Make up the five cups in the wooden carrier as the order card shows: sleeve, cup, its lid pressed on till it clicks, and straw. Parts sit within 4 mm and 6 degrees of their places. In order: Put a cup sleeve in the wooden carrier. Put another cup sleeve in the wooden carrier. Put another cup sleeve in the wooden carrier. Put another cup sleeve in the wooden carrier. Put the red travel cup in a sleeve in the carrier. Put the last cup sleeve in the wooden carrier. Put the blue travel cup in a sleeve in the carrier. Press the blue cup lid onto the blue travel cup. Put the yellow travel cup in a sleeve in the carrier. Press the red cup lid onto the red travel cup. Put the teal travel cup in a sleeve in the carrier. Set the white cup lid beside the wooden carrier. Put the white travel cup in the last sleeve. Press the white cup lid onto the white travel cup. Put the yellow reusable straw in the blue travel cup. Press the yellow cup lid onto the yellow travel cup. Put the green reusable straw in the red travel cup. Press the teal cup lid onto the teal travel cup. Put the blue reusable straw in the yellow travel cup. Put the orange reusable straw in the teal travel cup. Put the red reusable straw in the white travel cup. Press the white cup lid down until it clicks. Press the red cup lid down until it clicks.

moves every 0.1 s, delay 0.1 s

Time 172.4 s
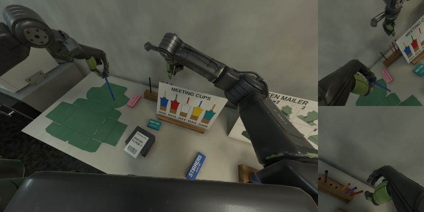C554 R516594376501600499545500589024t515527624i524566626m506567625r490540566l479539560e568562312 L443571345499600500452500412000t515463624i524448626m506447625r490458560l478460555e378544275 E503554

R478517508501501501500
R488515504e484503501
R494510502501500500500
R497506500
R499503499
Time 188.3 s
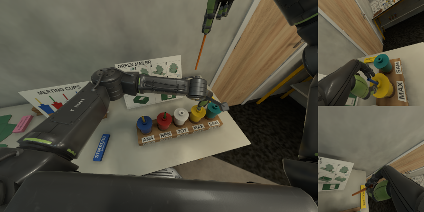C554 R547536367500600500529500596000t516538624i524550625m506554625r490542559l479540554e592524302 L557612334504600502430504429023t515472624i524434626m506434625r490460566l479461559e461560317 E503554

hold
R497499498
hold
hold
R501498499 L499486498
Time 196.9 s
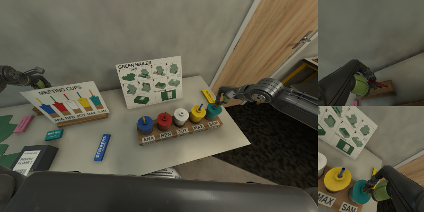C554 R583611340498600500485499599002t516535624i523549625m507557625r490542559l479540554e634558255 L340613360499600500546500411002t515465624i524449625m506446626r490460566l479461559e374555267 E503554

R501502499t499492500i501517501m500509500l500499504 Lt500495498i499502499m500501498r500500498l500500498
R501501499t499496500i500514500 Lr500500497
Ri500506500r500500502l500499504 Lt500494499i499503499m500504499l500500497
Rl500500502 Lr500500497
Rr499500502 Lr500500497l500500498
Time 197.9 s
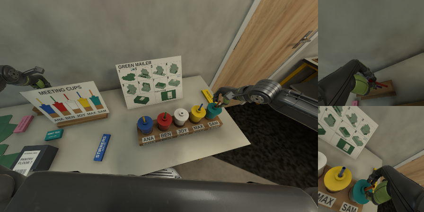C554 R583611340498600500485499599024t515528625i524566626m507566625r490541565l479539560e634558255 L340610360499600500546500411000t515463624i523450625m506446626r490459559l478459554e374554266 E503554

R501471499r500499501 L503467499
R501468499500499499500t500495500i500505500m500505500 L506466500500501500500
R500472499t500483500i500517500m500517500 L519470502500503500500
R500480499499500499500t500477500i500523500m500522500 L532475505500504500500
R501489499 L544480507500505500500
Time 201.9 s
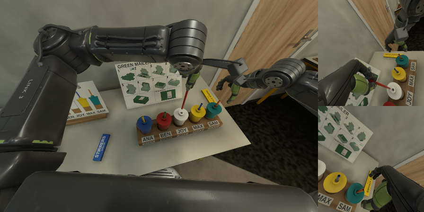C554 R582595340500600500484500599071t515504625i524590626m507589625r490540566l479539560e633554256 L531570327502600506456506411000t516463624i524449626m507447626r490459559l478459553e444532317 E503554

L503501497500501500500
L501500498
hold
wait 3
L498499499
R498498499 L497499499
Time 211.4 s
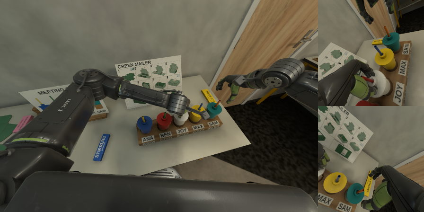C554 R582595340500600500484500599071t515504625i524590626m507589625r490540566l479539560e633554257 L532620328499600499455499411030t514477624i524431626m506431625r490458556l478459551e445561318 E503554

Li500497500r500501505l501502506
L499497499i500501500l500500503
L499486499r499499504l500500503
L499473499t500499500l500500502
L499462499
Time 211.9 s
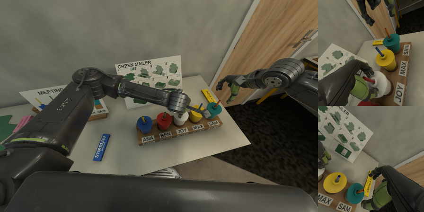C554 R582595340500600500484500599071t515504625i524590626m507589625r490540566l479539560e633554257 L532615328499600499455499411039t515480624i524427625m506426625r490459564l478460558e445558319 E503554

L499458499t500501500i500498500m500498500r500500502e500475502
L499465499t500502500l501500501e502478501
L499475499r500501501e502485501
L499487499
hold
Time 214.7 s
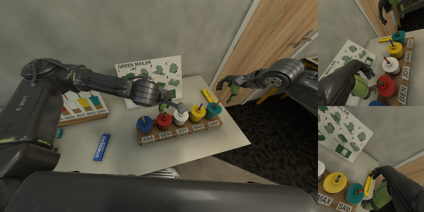C554 R582595340500600500484500599071t515504625i524590626m507589625r490540566l479539560e633554257 L507601322499600500455499411024t515473624i524434625m506434625r490459566l479460559e421550314 E503554

L502512497
hold
hold
hold
L499499499
hold
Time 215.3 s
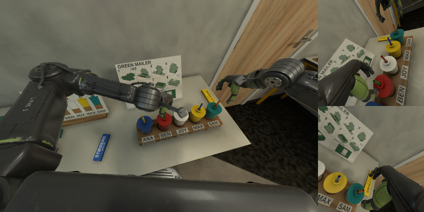C554 R582595340500600500484500599071t515504625i524590626m507589625r490540566l479539560e634554257 L509605321499600500455499411042t515482624i524425625m506425625r490459566l479460559e422553315 E503554

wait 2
L499514499
L499529499e501515499
L499530499
L499523499
L498517499
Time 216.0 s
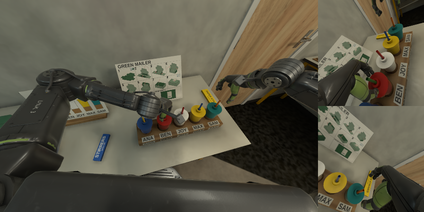C554 R582595340500600500484500599071t515504625i524590626m507589625r490540566l479539560e634554257 L509617321498600499455499411042t515482624i524425625m506425625r490459566l479460559e423560314 E503554

L499511499
L499506499
hold
hold
Lt500493500i500506500m500505500
Lt500487500i500512500m500511500
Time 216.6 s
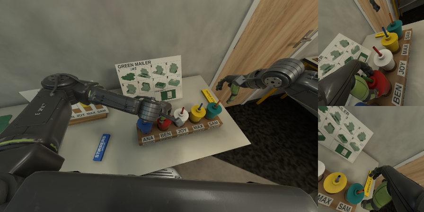C554 R582595340500600500484500599071t515504625i524590626m507589625r490540566l479539560e634554257 L509620321499600500455499411040t515481624i524426625m506426625r490459566l479460559e423562314 E503554

Li500512500m500511500
Lt500497500i499503500m500501500
Lt501493498i499500499m500500499r500500499l500500499
Lt501488496i499502498m500503497r500500497l500500497
Li499504498m500506497
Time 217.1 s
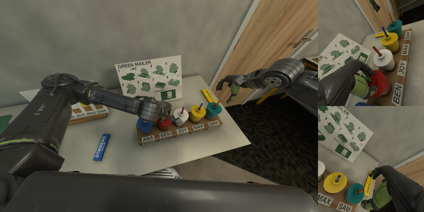C554 R582595340500600500484500599071t515504625i524590626m507589625r490540566l479539560e634554257 L509620321499600500455499411024t515471624i523433625m506432625r490459564l479460558e423562314 E503554

Lt501488497i499507498m500508498r500500497
Lr500500497l501499498
L499499499l501499498
Lt500490497i500504499m500505498r500500497l501499498
Lt500491498m500504499l500500498
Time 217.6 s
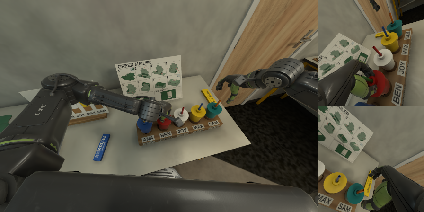C554 R582595340500600500484500599071t515504625i524590626m507589625r490540566l479539560e633554257 L508621321499600500455499411023t515472624i524434625m506434625r490459560l479459554e423562314 E503554

Lt500492498i500503500r500499497l500500498
L499497499l500500498
L499496499r500499498l500499498
L497496500r500499498
L496498501
L496500501
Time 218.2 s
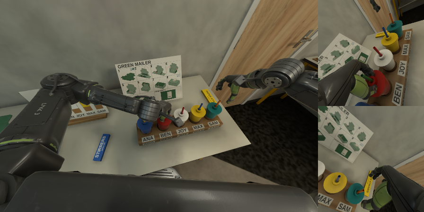C554 R582595340500600500484500599071t515504625i524590626m507589625r490540566l479539560e633554257 L508620321499600500455499411023t515472624i524434625m506433625r490458556l478458551e422562314 E503554

L498502500
hold
Lt500494499i499502499m500503499r500499500
L499500499t500498500i500501500m500501500
Lt500501500i500499500m500499500r500501500
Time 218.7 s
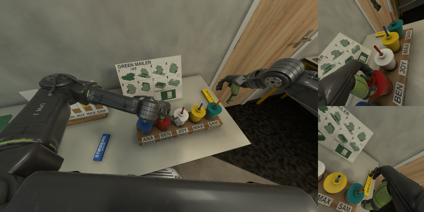C554 R582595340500600500484500599071t515504625i524590626m507589625r490540566l479539560e634554257 L508620322499600500455499411023t515472624i524434625m506433625r490458556l478458551e421562314 E503554

Lt500503500i500497500m500496500r500501500
Lt500505500i500494500m500494500
Lt500506500i500493500m500494500r500500503l500501501
Lt500507500i500493500m500497500r500501504l501502505
Lt500506500i500494500r500501508l500501504
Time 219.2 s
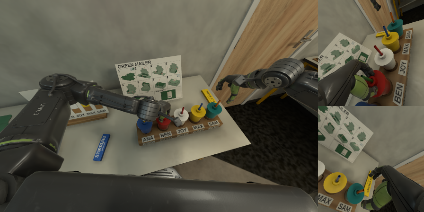C554 R582595340500600500484500599071t515504625i524590626m507589625r490540566l479539560e634554257 L507621322499600500455499411035t515477624i524428625m506427625r490459558l478459552e421562314 E503554

L499497499t500505500r500501506l500501503
L499487499t500501500l500500502
L499474499t500498500i500501500r500500502
L499463499i500503500l500500502e500476503
L500458499t500500501i500501500m500498500e501473503
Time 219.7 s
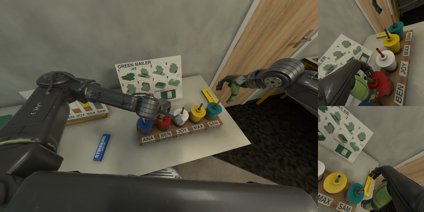C554 R582595340500600500484500599071t515504625i524590626m507589625r490540566l479539560e634554257 L507613322499600500455499411041t515481624i524424625m506427625r490460565l478460557e421556314 E503554

L500464499t500501500r500500501l500500502e500476502
L499475498
L499487499l501501502
hold
L499499499
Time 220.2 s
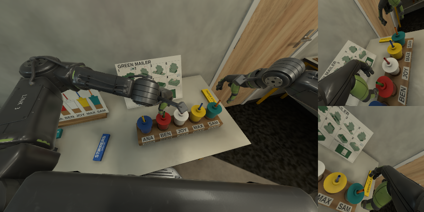C554 R582594340500600500484500599071t515504625i524590626m507589625r490540566l479539560e633553257 L508599322499600500455499411042t515481624i524425625m506425625r490460566l479461559e421548315 E503554

L499499499
R499497499 L499497499
R499488498 L499487502
R499477499 L499474506t500507500i500494500m500494500
R499466499 L500462512t500515500i500486500m500486500
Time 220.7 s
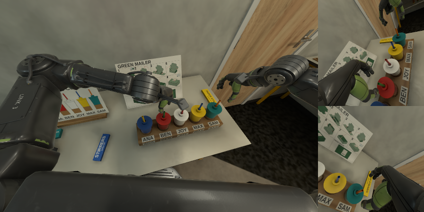C554 R582590340500600500484500599071t515504625i524590626m507589625r490540566l479539560e633553257 L508593323499600500455499411044t515483624i524424625m506424625r490460566l479461560e421545314 E503554

R499459499 L500456517
R498458499 L500455518i500492500
R498462499 L500459517t500503500
R499469499 L500473514e500484498
R499478499 L500487510e500492499
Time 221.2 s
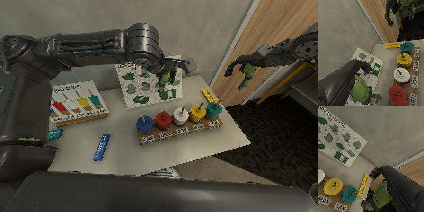C554 R582570340500600500484500599071t515504625i524590626m507589625r490540566l479539560e632548262 L509573333499600499455499411070t515496624i524411625m506411625r490460566l479461560e421534313 E503554

R499488499 L499495505
hold
hold
L499499499
hold
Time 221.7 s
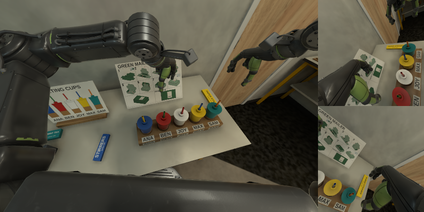C554 R582567340500600500484500599071t515504625i524590626m507589625r490540566l479539560e632548263 L509572334499600499455499411071t515496624i524411625m506411625r490460566l479461560e421534313 E503554

hold
hold
hold
hold
hold
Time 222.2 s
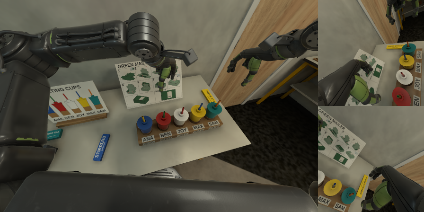C554 R582567340500600500484500599071t515504625i524590626m507589625r490540566l479539560e632548263 L509572334499600499455499411071t515496624i524411625m506411625r490460566l479461560e421534313 E503554

done
